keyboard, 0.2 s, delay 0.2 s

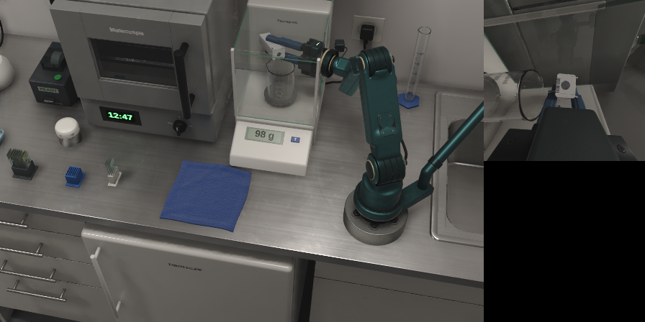R 37 1066 1257, -85 6 52, 5 -98 19, 24. Camera 1299, -3 77 64, 100 3 0

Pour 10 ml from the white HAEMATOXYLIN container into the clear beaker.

> x5
